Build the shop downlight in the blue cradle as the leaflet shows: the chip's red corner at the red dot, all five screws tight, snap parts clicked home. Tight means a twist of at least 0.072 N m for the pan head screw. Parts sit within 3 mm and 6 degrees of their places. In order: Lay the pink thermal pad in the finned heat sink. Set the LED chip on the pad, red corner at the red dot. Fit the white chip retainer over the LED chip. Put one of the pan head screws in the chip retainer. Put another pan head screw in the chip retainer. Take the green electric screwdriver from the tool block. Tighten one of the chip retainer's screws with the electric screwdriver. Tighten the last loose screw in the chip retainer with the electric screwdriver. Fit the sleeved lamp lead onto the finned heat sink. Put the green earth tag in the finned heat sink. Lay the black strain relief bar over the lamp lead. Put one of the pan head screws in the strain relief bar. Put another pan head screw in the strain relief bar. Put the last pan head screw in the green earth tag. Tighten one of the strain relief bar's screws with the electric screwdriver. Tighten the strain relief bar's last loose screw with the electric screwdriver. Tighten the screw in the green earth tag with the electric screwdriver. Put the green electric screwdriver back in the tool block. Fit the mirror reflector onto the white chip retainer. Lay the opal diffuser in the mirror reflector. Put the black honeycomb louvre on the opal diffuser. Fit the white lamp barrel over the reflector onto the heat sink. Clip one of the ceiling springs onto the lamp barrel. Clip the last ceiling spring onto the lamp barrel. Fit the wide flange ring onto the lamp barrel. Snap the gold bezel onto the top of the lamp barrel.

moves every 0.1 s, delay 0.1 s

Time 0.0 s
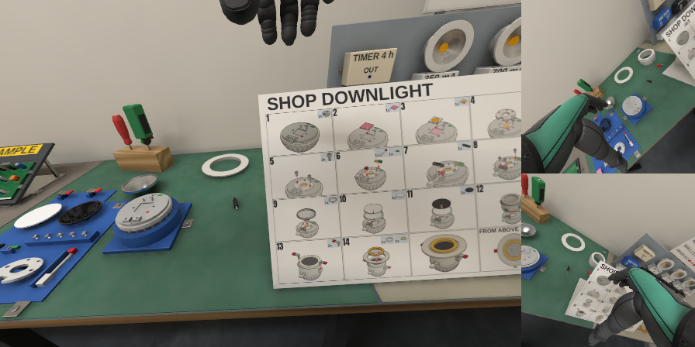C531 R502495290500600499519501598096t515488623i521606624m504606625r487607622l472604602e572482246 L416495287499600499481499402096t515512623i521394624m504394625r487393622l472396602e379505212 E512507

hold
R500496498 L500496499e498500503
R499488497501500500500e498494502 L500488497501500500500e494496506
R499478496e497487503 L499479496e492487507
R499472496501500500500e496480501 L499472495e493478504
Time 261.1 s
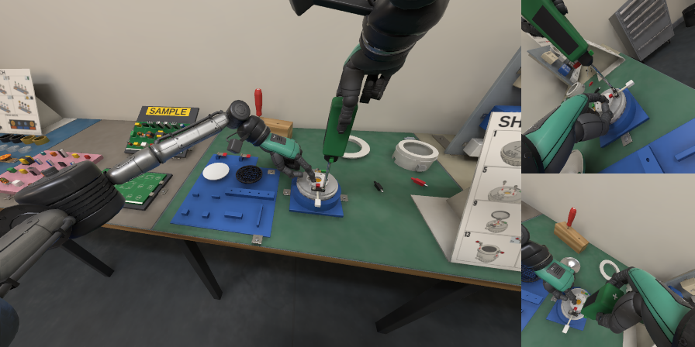C541 R537542334497600502531499595036t515519625i524570625m506570625r490543556l478542551e601509261 L517591348519598496404519519000t533422595i528390621m505460564r490462559l478463555e426554300 E511527

hold
hold
hold
hold
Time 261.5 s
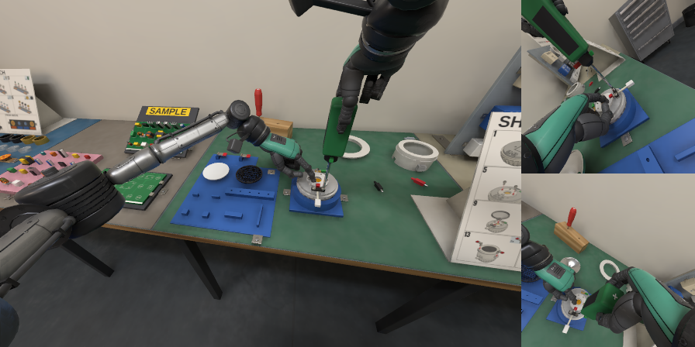C541 R537542334497600502531499595036t515519625i524570625m506570625r490543556l478542551e601509261 L517591348519598496404519519000t533422595i528390621m505460564r490462559l478463555e426554300 E511527

R501507501 Li500508503
hold
hold
hold
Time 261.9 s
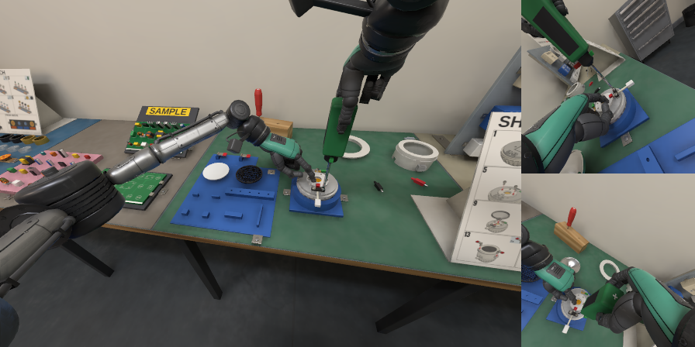C541 R537542334497600502530499595036t515519625i524570625m506570625r490543556l478542551e601509261 L517591348519598496404519519000t533422595i529390621m505460564r490462559l478463555e426554300 E511527

Li500509503
R500507500
hold
hold
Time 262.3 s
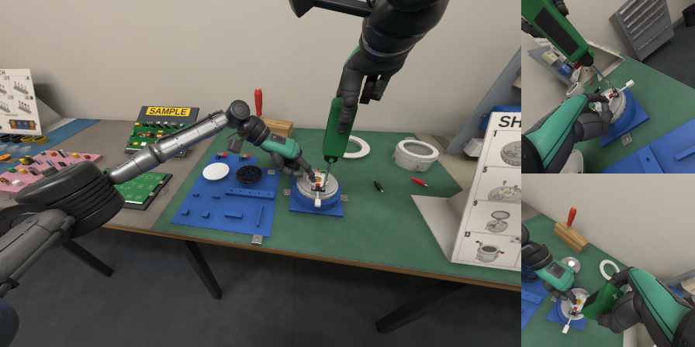C541 R537542334497600502530499595036t515519625i524570625m506570625r490543556l478542551e601509261 L517591348519598496404519519000t533422595i529390622m505460564r490462559l478463555e426554300 E511527

hold
hold
hold
Li500508502
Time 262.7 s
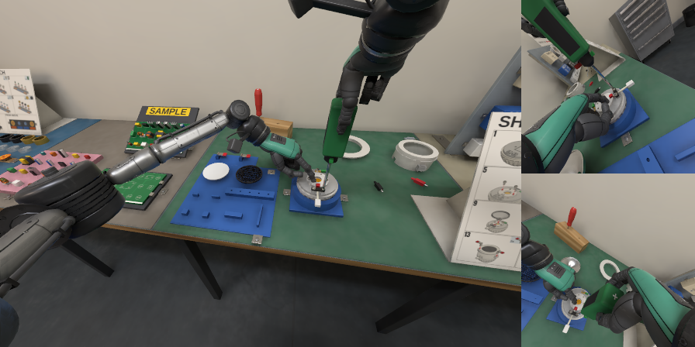C541 R537542334497600502530499595036t515519625i524570625m506570625r490543556l478542551e601509261 L517591348519598496404519519000t533422595i529390622m505460564r490462559l478463555e426554300 E511527

hold
hold
hold
Li499508503
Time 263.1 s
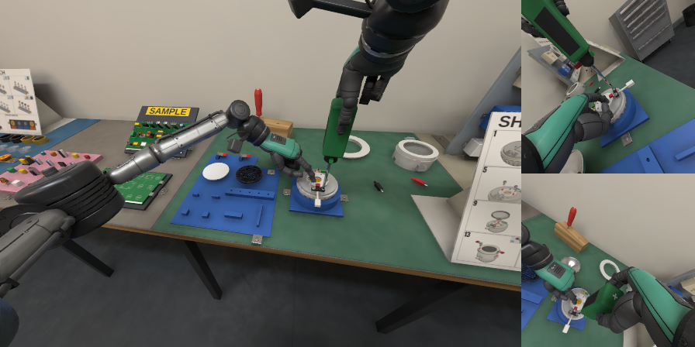C541 R537542334497600502530499595036t515519625i524570625m506570625r490543556l478542551e601509261 L517591348519598496404519518000t533422595i529390621m505460564r490462559l478463555e426554300 E511527

Rt501531491m499484494
hold
R501506501
hold
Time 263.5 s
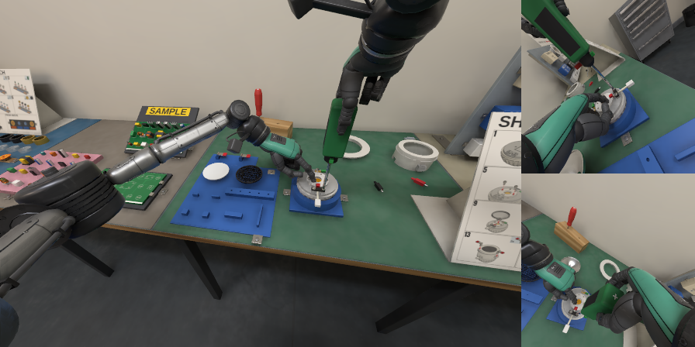C541 R537542334497600502530499595036t514519624i523570625m505570625r490543556l478542551e601509261 L517591348519598496404519519000t533422595i529390621m505460564r490462559l478463555e426554300 E511527

hold
hold
hold
Rt506531491i499486496
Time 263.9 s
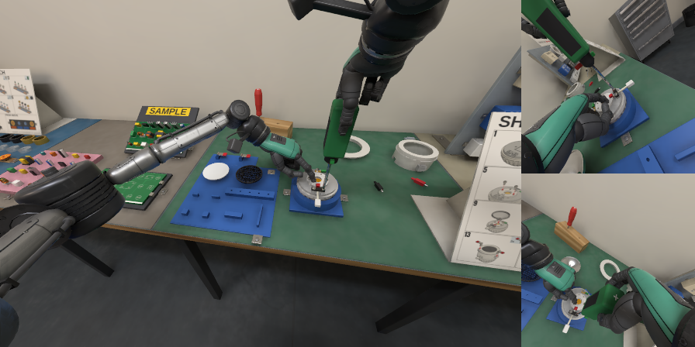C541 R537543334497600502530499595036t512519624i523569625m505571625r490543556l478542551e601509261 L517591348519598496404519519000t533422595i529390621m505460564r490462559l478463555e426553300 E511527

hold
hold
Rt510531492i498488497
hold
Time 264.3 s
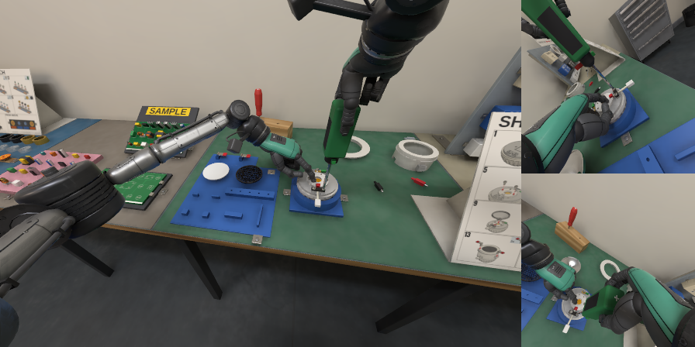C541 R537543334497600502530499595036t508519624i524568625m506571626r490543556l478542551e601509261 L517591348519598496404519519000t533422595i529390621m505460564r490462559l478463555e426553300 E511527

Rt514531491m499482493
Rt516532491
Rt518532491
hold
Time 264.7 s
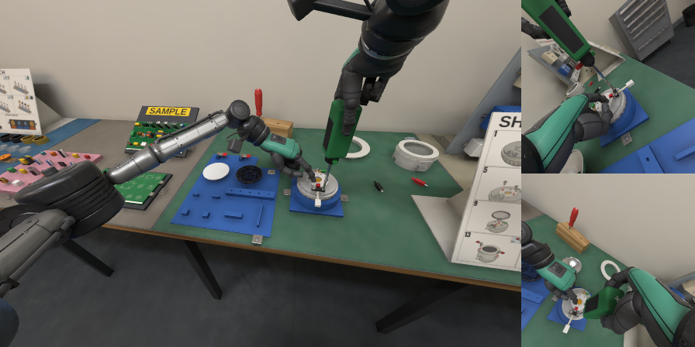C541 R537543334497600502529499596035t506519624i524567625m507572625r490543556l478542551e601509261 L517591348519598496404519519000t533422595i529390621m505460564r490462559l478463555e426553300 E511527

Rt520532491m498481493
Rt521532491
Rt522533491 Li500509502
Rt523533490
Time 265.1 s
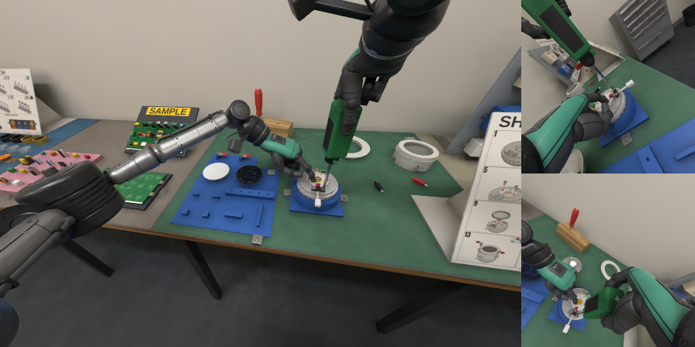C541 R537543334497600502528499596035t506519624i524566625m508572625r490543556l478542551e602509261 L517591348519598496404519519000t533422595i529390621m505460564r490462559l478463555e426553300 E511527

R502504501499499500500
R502502501499493500500 Li499509503
R501501501499488500500
R501499501499485500500e508504494 Li499510503
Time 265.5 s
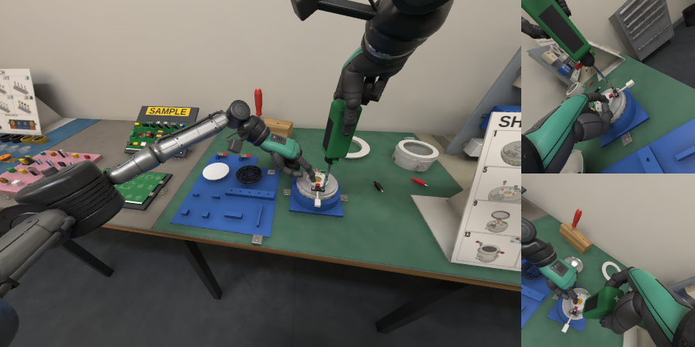C541 R537543334497600502520499598036t510519624i525567625m508572625r490543556l478542551e603511260 L517591348519598496404519519000t533422595i529390621m505460564r490462559l478463555e426553300 E511527

R500499501500484500500i497487496m497481493
R500498501500484500500
R499498501500489500500t514533490m498483494
Rm500485494
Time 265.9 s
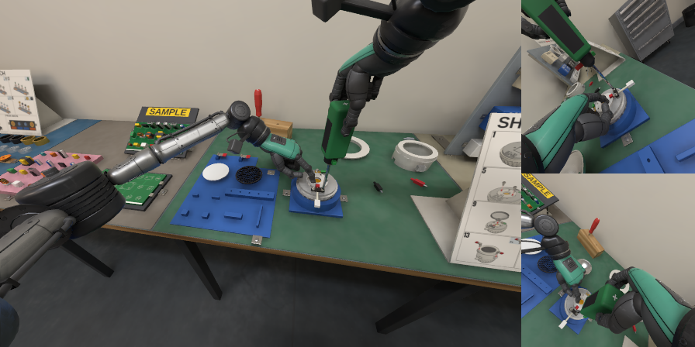C541 R537543334497600501496499600036t518518625i523569625m505569625r490543556l478542551e606513258 L517592348519598496404519519000t533422595i529391621m505460564r490462559l478463555e426554300 E511527

R499498501500500501500
Rt509533490m500486495
Li499510503
Rt507529492i498487497m500487496
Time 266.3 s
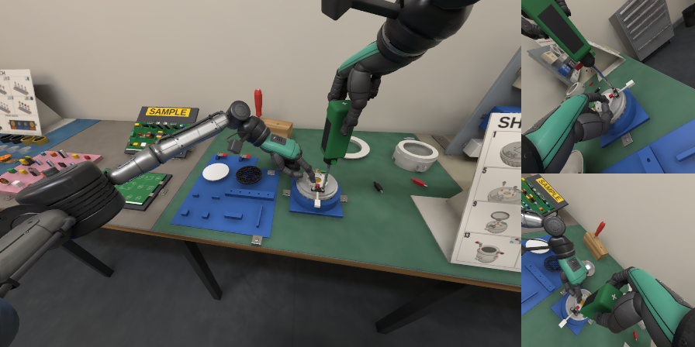C541 R537543334496600501493499600036t519518625i523569625m505569625r490543556l478542551e606514258 L517592348519598495404519519000t533422595i529391621m505460564r490462559l478463555e426554300 E511527

R500498500500501500500t506525494i499489497m500489496
R500497500500499500500t504521496i499491498m500491497
R500496500500498500500t503518496i499492498m500492497
R500496500500497500500t502517497m500493498 Li498510504
R500495500500496500500t502516497i499493498
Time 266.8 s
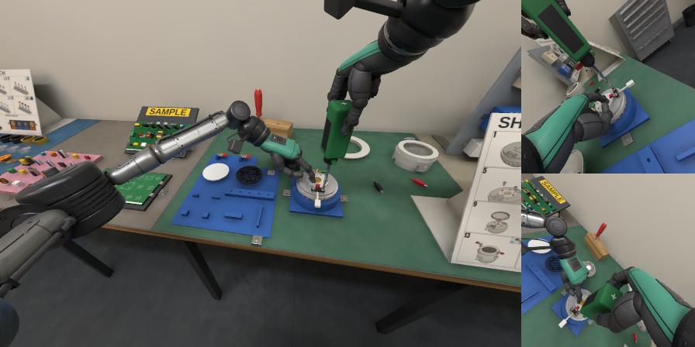C541 R537543334496600501490499599037t519518625i523570625m506570626r490543556l478542551e607514257 L517592348519598495404519519000t533422595i529391621m505460564r490462559l478463555e426554300 E511527

R500495500500495500500t501514498i500493499m500494498 Li498509504
R500495500500495500500t500514498
R500498500499496500500t499513498i500493499 Li499508503
R500498501499496500500t498513498
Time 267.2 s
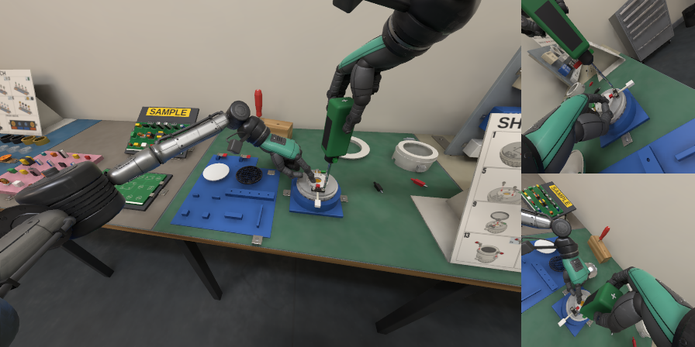C541 R537541334496600500483499599037t519518625i524570626m506569626r490543556l478542551e607515257 L517591348519598495404519519000t533422595i528390622m505460564r490462559l478463555e426554300 E511527

R499498501500497500500i499494498m500495498
R499499500500498500500
R500499500
Rt499512498 Li499508502
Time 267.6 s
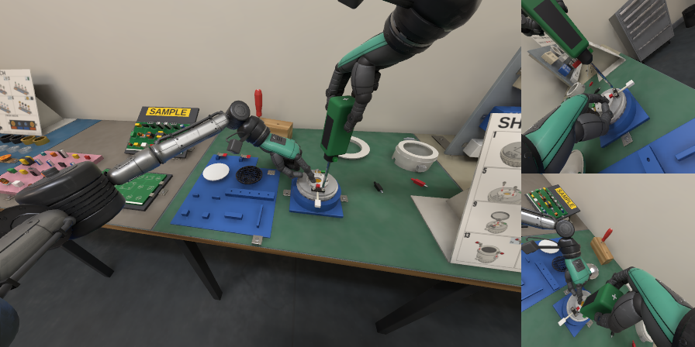C541 R537541334496600500480499598038t518518625i523570625m506570626r490543556l478542551e607515258 L517591348519598495404520519000t533422595i529390622m505460564r490462559l478463555e426554300 E511527

hold
Rt499512498i500495499
R500497501t499520496i500491498m500491497r499499501l500500501 Li499509502
R501493502500501500500t500529492i499487497m500487495
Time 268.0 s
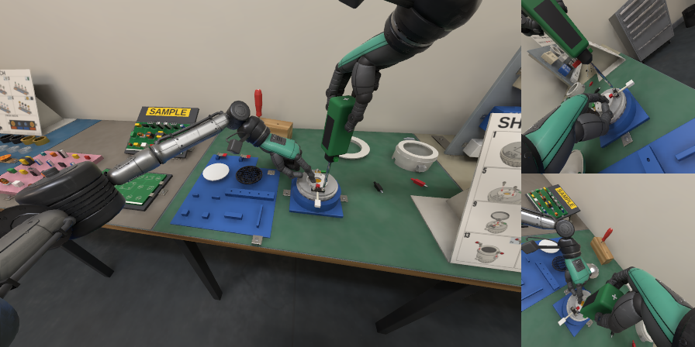C541 R537541334496600500480499598038t517518625i524570625m506570626r490543556l478542551e607515257 L517592348519598495404520519000t533422595i529390622m505460564r490462559l478463555e426554300 E511527

R502491507500505500500t501532490i498485496m499485494
R505493513500510500500m499484494r500501500e492490504
R506496518500514500500t502531491r500501499
R507498521500516500500l500500499
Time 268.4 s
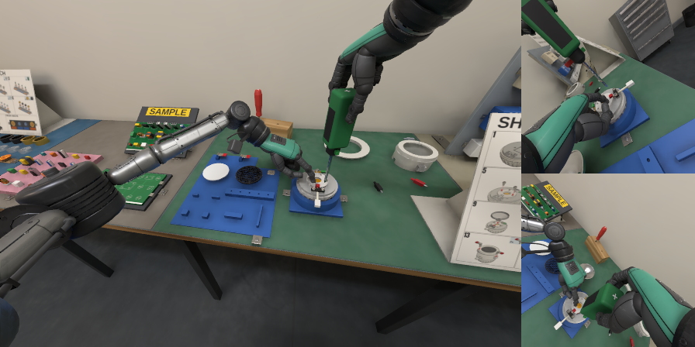C541 R539538339496600500492500600036t516519625i523570625m505570625r490543557l478542552e604512259 L517592348519598495404519519000t533422595i529391621m505460564r490462559l478463555e426554300 E511527

R505500523500518500500
R501503524501518500500
R497505524501517500500 Li499509503
R496507522500516500500
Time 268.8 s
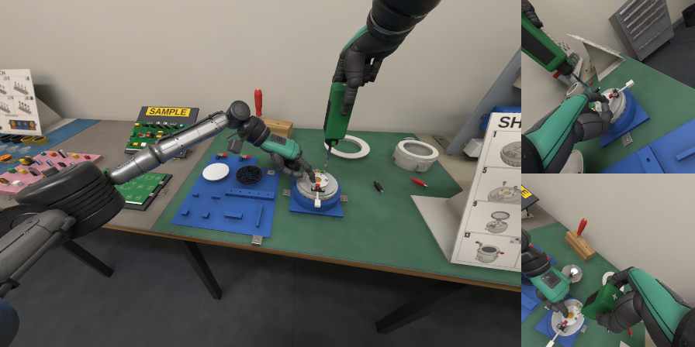C541 R540539347496600501514499599036t516519625i523570625m505570625r490543556l478542551e600510263 L517592348519598495404519519000t533422595i529391621m505460564r490462559l478463555e426554300 E511527

R496506518500513499500
R497504513500509499500t501531491i499485496
R498501508500505500500 Li499509503
hold
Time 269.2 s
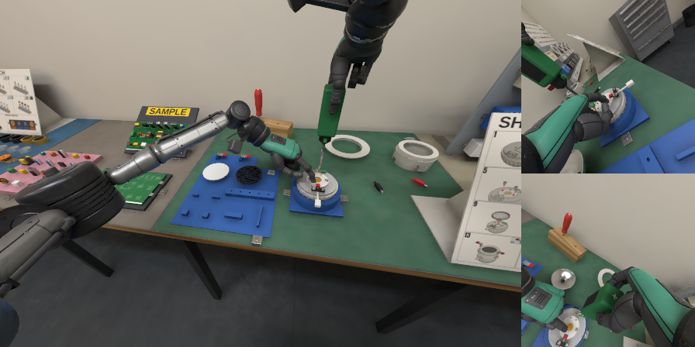C541 R538541354497600501530500595036t516519625i524570625m506570626r490543556l478542551e591510269 L517592348519598495404519519000t533422595i529390621m505460564r490462559l478463555e426554300 E511527

R500499501501501500500
R500499500
hold
hold
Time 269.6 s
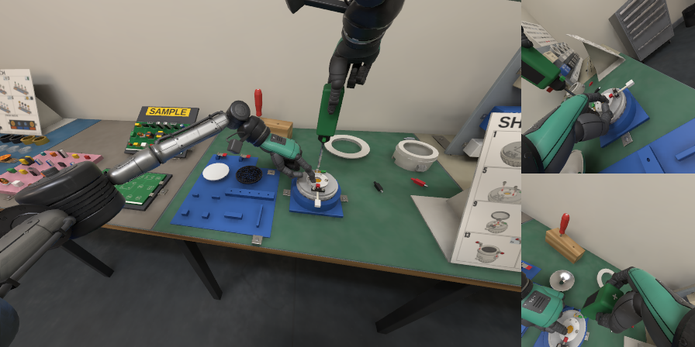C541 R538542354497600502531499595036t516519625i524570625m506570626r490543556l478542551e591510269 L517592348519598495404519519000t533422595i529390621m505460564r490462559l478463555e426554300 E511527

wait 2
R500501500
R500502500500500501500
R501503500t500531491
R501503501
R500503501
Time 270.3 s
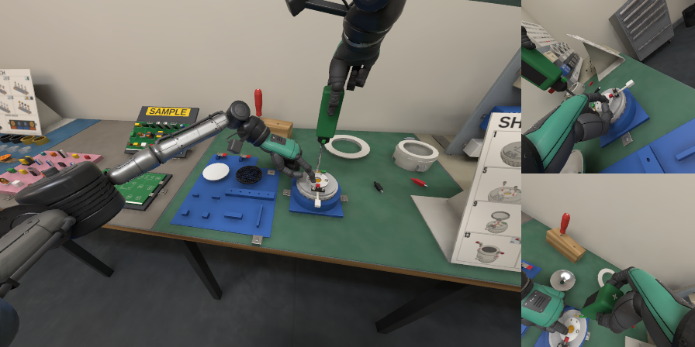C541 R538543354496600502531499595036t515519625i524570625m506570626r490543556l478542551e592510269 L517592348519598495404519519000t533422595i529390621m505460564r490462559l478463555e426554300 E511527

R500503500 Li499508504
R500504500
R500504500
R500506500
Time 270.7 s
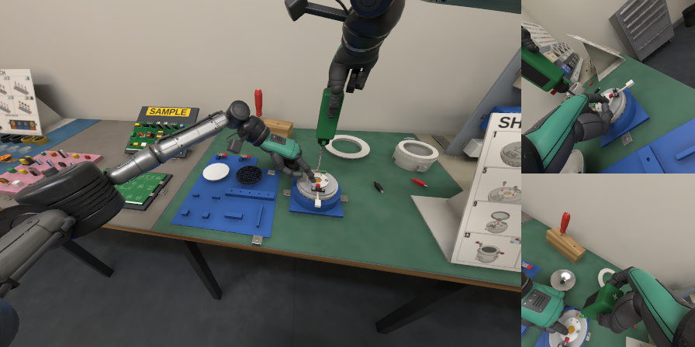C541 R538544354496600503531499595036t514519624i524570625m506570625r490543556l478542551e592511269 L517591348519598496404519519000t533422595i529390622m505460564r490462559l478463555e426554300 E511527

R500507501499500500500 Li499508502
R501507501
Li500507502
Li500507502
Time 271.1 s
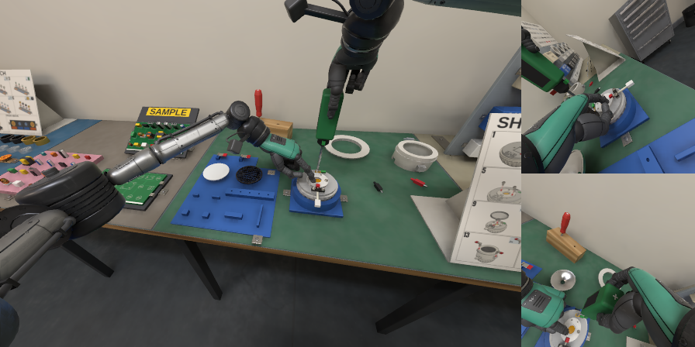C541 R538544354496600503531499595036t514519624i524569625m506570625r490543556l478542551e592511270 L517592348519598496404519519000t533422595i528390622m505460564r490462559l478463555e426554300 E511527

hold
Li500507502
Li500508502
hold
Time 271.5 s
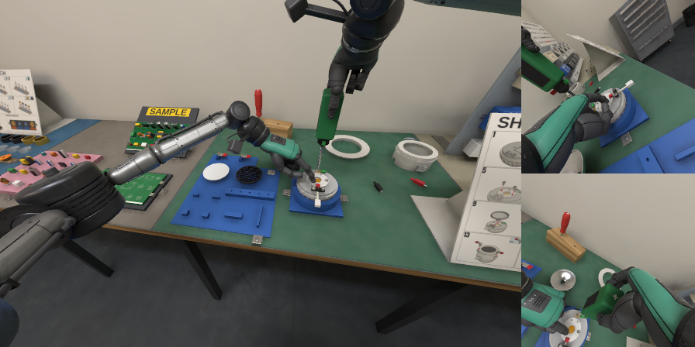C541 R538544354496600503531499595036t514519624i524569625m506570625r490543556l478542551e592511269 L517592348519598496404519519000t533422595i528390621m505460564r490462559l478463555e426554300 E511527

Rt503531491
R500507501
hold
hold
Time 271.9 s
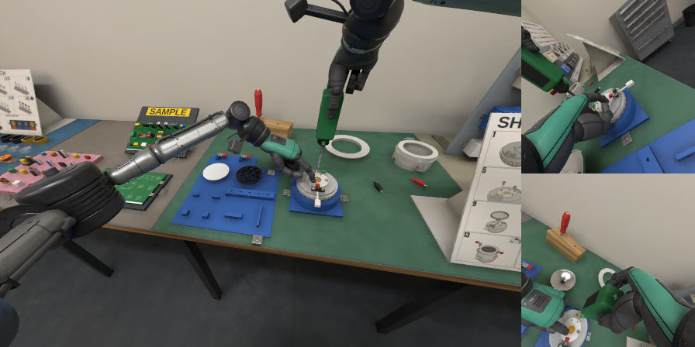C541 R538544354496600503531499595036t514519624i524569625m506570625r490543556l478542551e592511270 L517592348519598496404519519000t533422595i529390621m505460564r490462559l478463555e426554300 E511527

hold
hold
Li500508503
Re500498499
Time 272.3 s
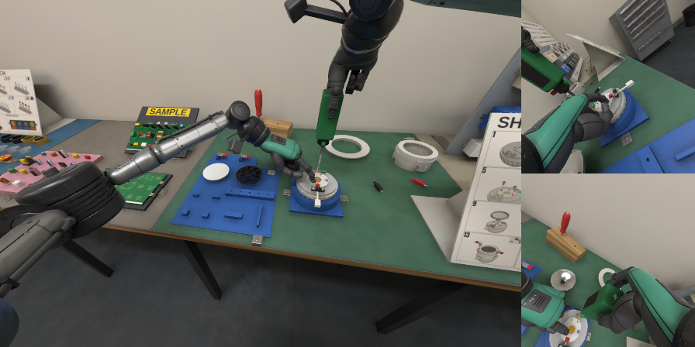C541 R538544354496600503531499595036t514519624i524569625m506570625r490543556l478542551e592511270 L517592348519598496404519519000t533422595i529390621m505460564r490462559l478463555e426554300 E511527

hold
hold
hold
hold
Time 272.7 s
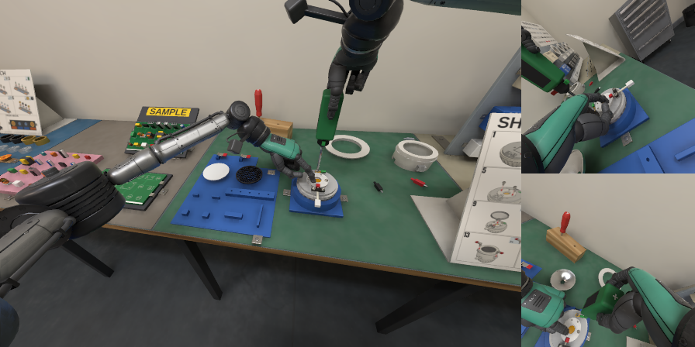C541 R538544354496600502531499595036t514519624i524569625m506570625r490543556l478542551e592510269 L517592348519598496404519519000t533422595i529390621m505460564r490462559l478463555e426554300 E511527

hold
hold
hold
R500506500
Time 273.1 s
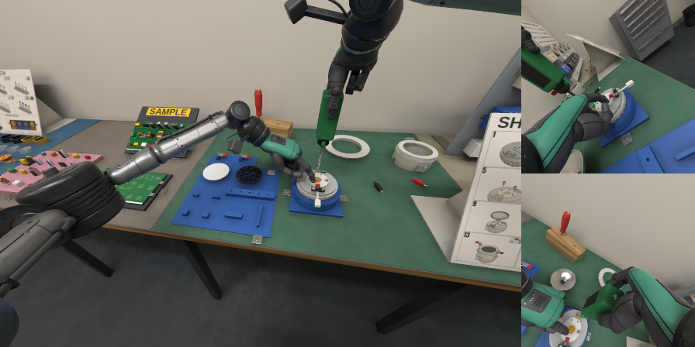C541 R538545354496600502531499595036t514519624i524569625m506570625r490543556l478542551e592510269 L517592348519598496404519519000t533422595i529390621m505460564r490462559l478463555e426554300 E511527

Rt504531491
hold
R501506501 Li500508502
hold
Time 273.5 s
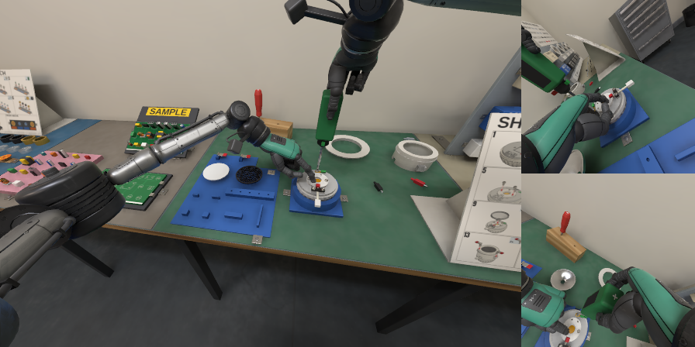C541 R538545354496600502531499595036t516519625i524570625m506570625r490543556l478542551e592510269 L517592348519598496404519519000t533422595i529390621m505460564r490462559l478463555e426554300 E511527

R500506501
hold
Li500508503
hold
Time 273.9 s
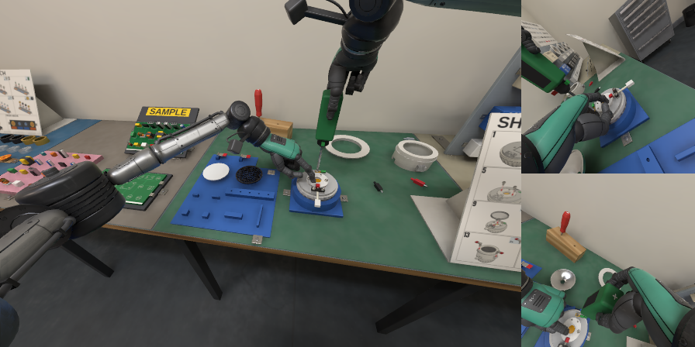C541 R538545354496600502531499595036t516519625i524570625m506570625r490543556l478542551e592510269 L517592348519598496404519518000t533422595i529390621m505460564r490462559l478463555e426554300 E511527

hold
hold
hold
hold
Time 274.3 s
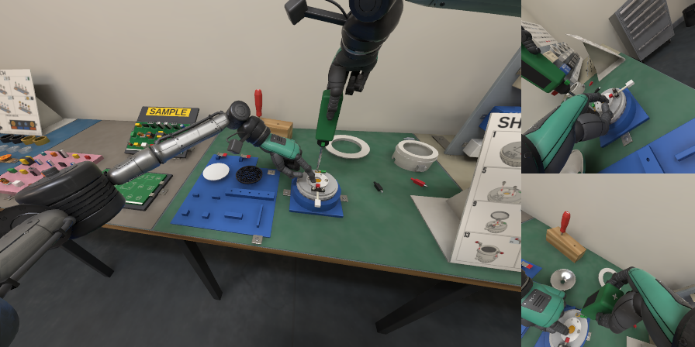C541 R538545354496600502531499595036t516519625i524570625m506570625r490543556l478542551e592510269 L517592348519598496404519518000t533422595i529390621m505460564r490462559l478463555e426554300 E511527

hold
hold
hold
hold
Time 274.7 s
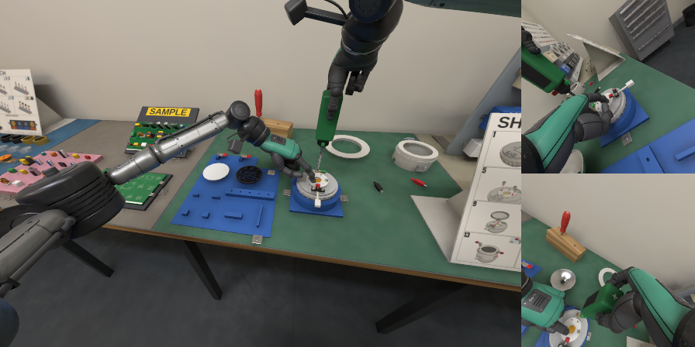C541 R538545354496600502531499595036t516519625i524570625m506570625r490543556l478542551e592510269 L517592348519598496404519518000t533422595i529390621m505460564r490462559l478463555e426554300 E511527

hold
hold
hold
hold
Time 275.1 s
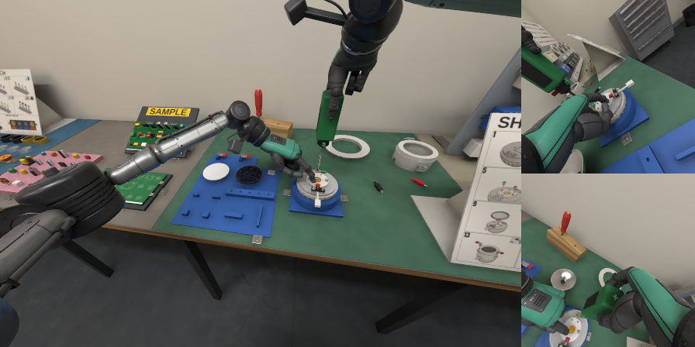C541 R538545354496600502530499595036t512519624i524569625m506571625r490543556l478542551e592510269 L517592348519598496404519518000t533422595i529390621m505460564r490462559l478463555e426554300 E511527

hold
Rt512532491i498488497
Rt515532491i498489497m498481493
Rt519532491m498480493
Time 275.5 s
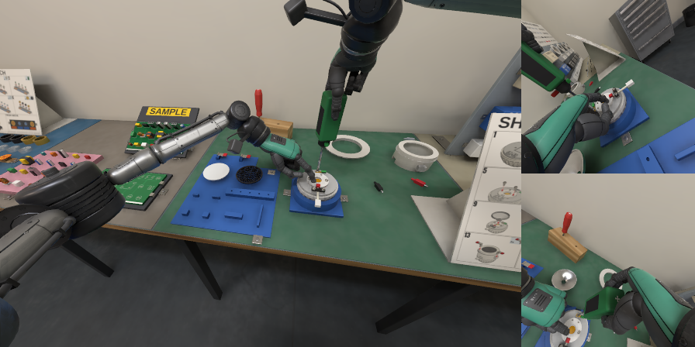C541 R538545354496600503529499596035t504520623i524566625m507572625r490543556l478542551e593511269 L517592348519598496404519518000t533422595i529390621m505460564r490462559l478463555e426554300 E511527

hold
Rt522532491m498481493
Rt523533491m498480493
R502504500499498500500
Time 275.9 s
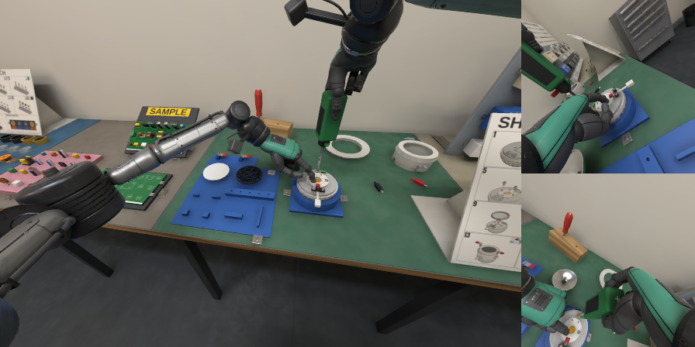C541 R538545354496600503529498596035t505519623i524566625m508572625r490543556l478542551e593511269 L517592348519598496404519518000t533422595i529390621m505460564r490462559l478463555e426554300 E511527

R502502501499491500500t524533490
R501501501499485500500
R501500501499483500500
R500499501500483500500
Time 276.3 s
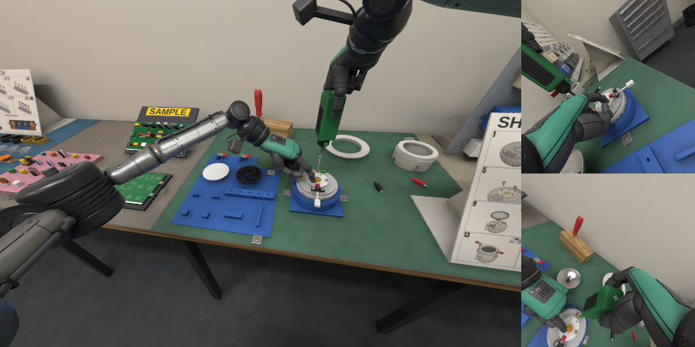C541 R538545354496600501509499600036t514518624i525568625m507571625r490543556l478542551e596513268 L517591348519598496404519519000t533422595i529390621m505460564r490462559l478463555e426554300 E511527

R499498502500483500500i497487496m497482493
R499498501500487501500 Li499508503
R499498501500494501500t510533490i497486496m499484494
R500498500
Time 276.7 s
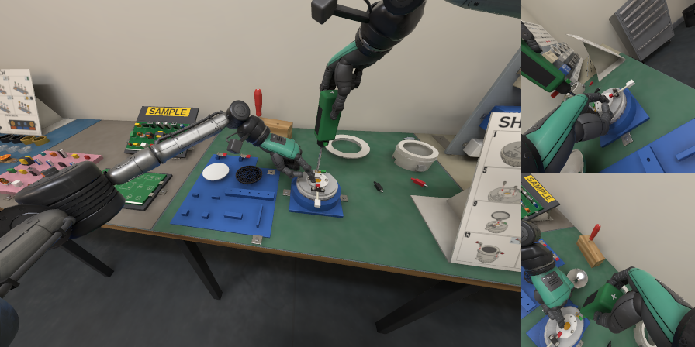C541 R538545354495600500490499600036t520518625i523569625m505569625r490543556l478542551e598515267 L517591348519598495404519519000t533422595i529390621m505460564r490462559l478463555e426554300 E511527

Rt507533490m500486495
hold
Rt506530492i499487497m499487495 Li498508503
R500498500500501500500t505525494i500489498m500489496
R500497500499499500500t503521495i500491498m500491497
R500496500499498500500t502519496i499492498m500492497 Li499507502
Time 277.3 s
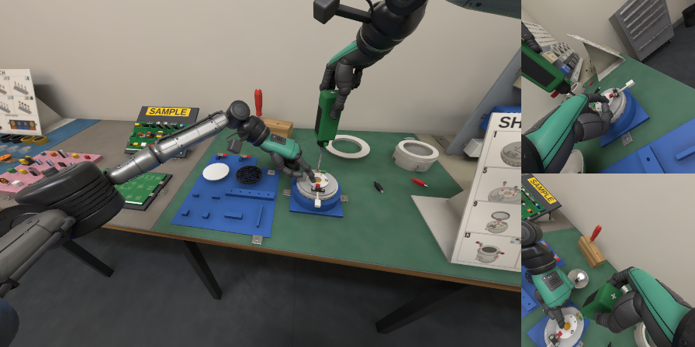C541 R538545354495600501489499599037t520518625i523570626m505569625r490543556l478542551e598516267 L517591348519598495404519519000t533422595i529390622m505460564r490462559l478463555e426554300 E511527

R500496500500497500500t501517497m500493497
R500495500500496500500t501516498i499493499m500493498
R500495500500495500500t500515498m500494498 Li498508502
R500497500500495500500t499514497e500497499
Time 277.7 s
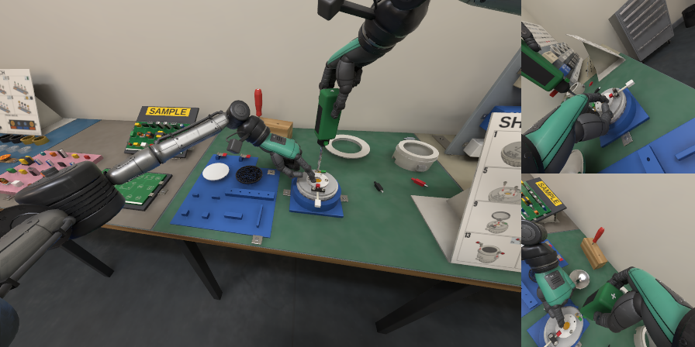C541 R538543354495600500484499599037t520518625i523570626m505569625r490543556l478542551e598516267 L517591348519598495404519519000t533422595i529390621m505460564r490462559l478463555e426554300 E511527

R500499500500495500500i500493498
R500498501500496500500t498513497
R500498500t498513498i500494499 Li499508503
R500498500499499500500t498513498m500495498
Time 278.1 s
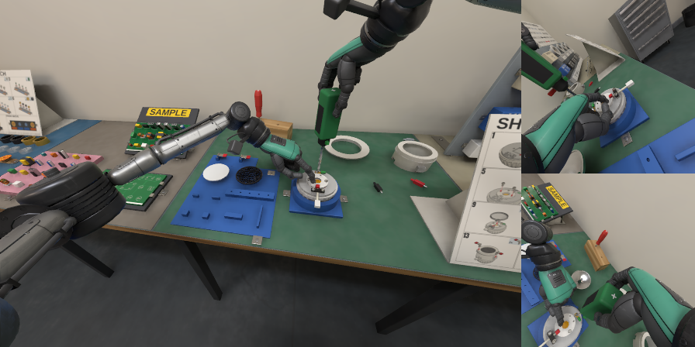C541 R538543354496600500478499598038t518517625i523570625m505570625r490543556l478542551e598516267 L517592348519598495404519519000t533422595i528390621m505460564r490462559l478463555e426554300 E511527

hold
Ri500495499 Li499508503
hold
Rt499512498
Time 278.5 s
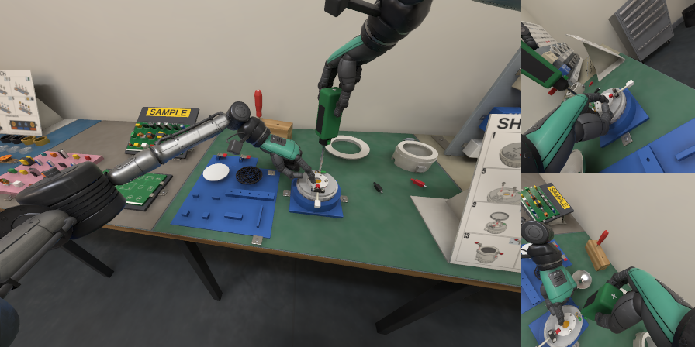C541 R538543354496600499478500597038t517518625i524570626m505570626r490543556l478542551e598516267 L517592348519598495404519519000t533422595i528390621m505460564r490462559l478463555e426554300 E511527

R500495500t499517497i499493498m500492497 L499500500
R500488500t499518497i499492498m500491497 L499491500i500508503
R500481500 L497479500501499502500
R499478500 L494466500501497501500i500506501e492483502
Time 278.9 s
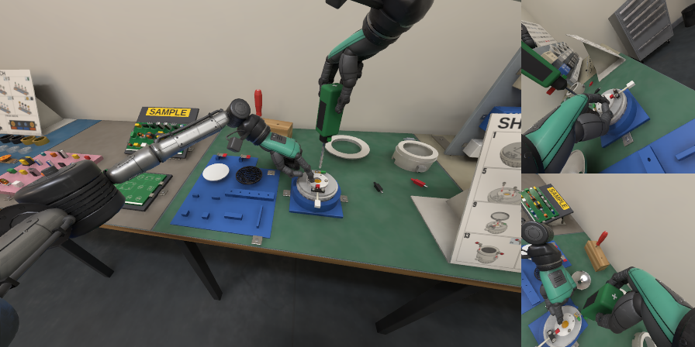C541 R538540354496600499478500597037t515518625i523570626m505570625r490543556l478542551e597515267 L517590348518598495403518519000t533422595i528396624m505460564r490462559l478463555e426553300 E511527

R499477499 L488457499500492501500i500495498e483478500
R499477498 L481453498499486502500i500492497
R500479499 L475452498499482503500
R499482499 L474451498500481502500
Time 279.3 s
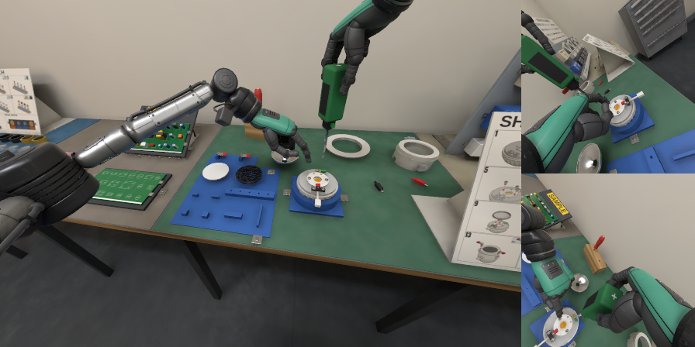C541 R538530354496600499478500597037t515518625i523570626m506570625r490543556l478542551e594511267 L510570347515599498401515502000t533422595i528391622m505460564r490462559l478463555e417543298 E511527

R499488499 L474452498500481502500
L474453498499481502500e478475489
L474454498499481502500
L474456498499481503500
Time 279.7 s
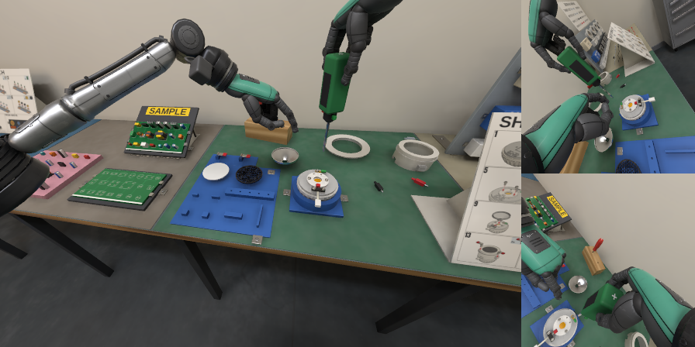C541 R538528354496600499478500597037t515518625i523570626m506570625r490543556l478542551e594510267 L500553347513599501403513478000t533422595i528391621m505460564r490462559l478463555e409536295 E511527

L474461498499481503500
L474464499499481502500
L474468499499481502500
L474471499499481502500
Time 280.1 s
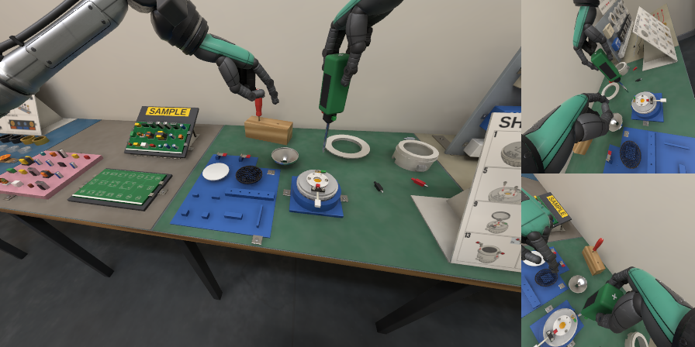C541 R538528354496600499478500597037t515518625i523570626m506570625r490543556l478542551e594510267 L488536347509600504414509450000t533422595i528391621m505460564r490462559l478463555e402527290 E511527

L474476498499481502500
L474481498498481502500e490486489
L474485498498481502500
L475488498499481502500
